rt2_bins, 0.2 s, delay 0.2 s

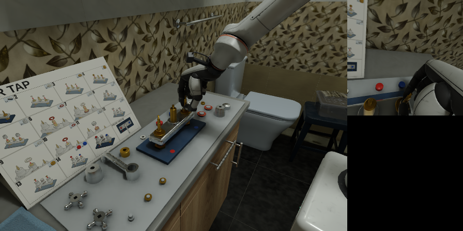R 621 18 90, 9 22 -97, 90 -43 -1, 3, tips 25 48 155, 26 81 157, 9 63 96, -14 59 85, -30 58 77. Base. Camera 192 515 453, 60 -61 -52, -72 -69 -2

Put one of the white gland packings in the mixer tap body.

0 128 128 129 128 128 128 246 128 126 128 128 130 128 128 128 128 128 128 128 128 128 128 128 128 128
